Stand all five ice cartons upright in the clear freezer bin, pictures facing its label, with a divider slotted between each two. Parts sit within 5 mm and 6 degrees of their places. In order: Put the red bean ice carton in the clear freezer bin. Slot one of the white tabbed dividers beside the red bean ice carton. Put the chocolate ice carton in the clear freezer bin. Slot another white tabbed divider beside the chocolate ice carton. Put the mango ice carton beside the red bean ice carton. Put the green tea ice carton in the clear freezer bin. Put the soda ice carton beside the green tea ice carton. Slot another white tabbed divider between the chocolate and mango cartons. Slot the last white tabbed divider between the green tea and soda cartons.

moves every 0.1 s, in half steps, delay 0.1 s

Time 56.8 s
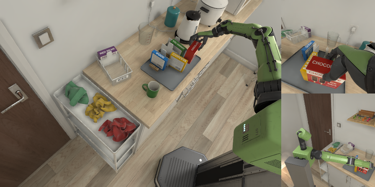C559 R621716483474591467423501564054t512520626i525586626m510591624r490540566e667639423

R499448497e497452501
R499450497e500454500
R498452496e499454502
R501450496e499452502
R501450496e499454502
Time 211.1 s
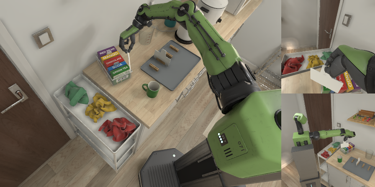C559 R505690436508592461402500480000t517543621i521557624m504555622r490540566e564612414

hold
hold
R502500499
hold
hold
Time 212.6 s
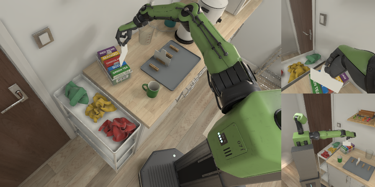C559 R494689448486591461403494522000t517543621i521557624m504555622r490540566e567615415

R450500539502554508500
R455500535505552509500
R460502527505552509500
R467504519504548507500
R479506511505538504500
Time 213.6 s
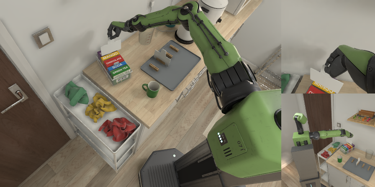C559 R478690460457589486439483577000t517543621i521557624m504555622r490540566e566613415

hold
R500504500e497504499
R500518500e497518499
R500532500e497534499
R500542500e498540501
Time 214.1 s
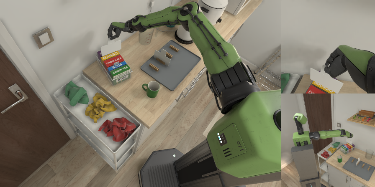C559 R478691460457589486439483577000t517543621i521557624m504555622r490540566e566614415

R498538501e497538499
R498524501e497524499
hold
hold
hold
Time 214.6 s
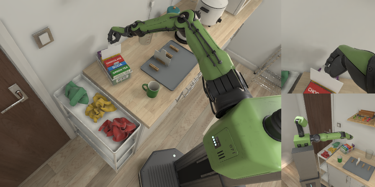C559 R478699460457589486439483577000t517543621i521557624m504555622r490540566e565622415

hold
hold
R500504500
R501514497e500514500
R501526497e500526500
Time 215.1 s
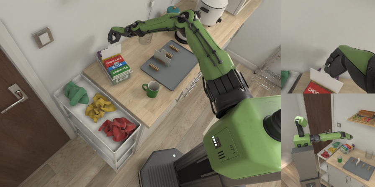C559 R478699460457589486439483577000t517543621i521557624m504555622r490540566e566622415

R500528500e497528499
R498518501e497518499
R500508500
hold
hold
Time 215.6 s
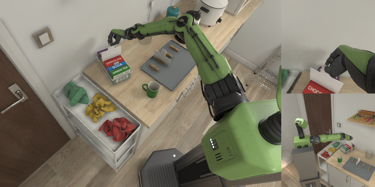C559 R478703460457589486439482577000t517544621i521557624m504555622r490540566e565627415

hold
R502504499
R502498499e500492500
R501488497e500482500
R501486497e500482500
hold
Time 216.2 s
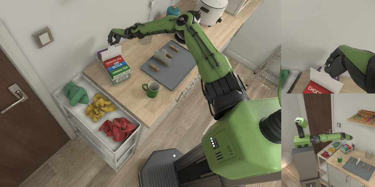C559 R478702460457589486439483577000t517544621i521557624m504555622r490540566e566625415

hold
hold
hold
R501500502504498503500
R501502502505496504500
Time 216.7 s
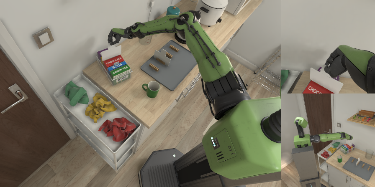C559 R478702460457589486439483577000t517544621i521557624m504555622r490540566e566624415

hold
R501500497503498501500
R499498498
hold
hold
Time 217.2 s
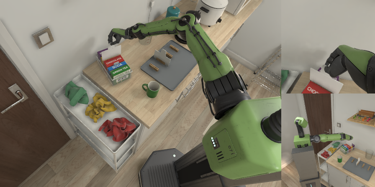C559 R478702460456589488438479575000t517544621i521557624m504555622r490540566e568627415

hold
hold
R499500498
hold
hold
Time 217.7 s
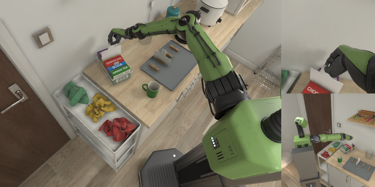C559 R478702460456589488438479575000t517544621i521557624m504555622r490540566e568627415

hold
R502500499
hold
hold
hold
R500500500
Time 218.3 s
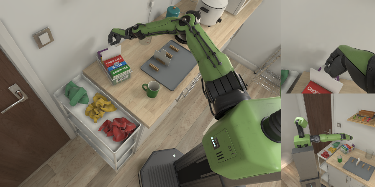C559 R478702460456589487438480575000t517544621i521557624m504555622r490540566e568627415

R500500500501502502500
hold
hold
R501500497
hold
hold
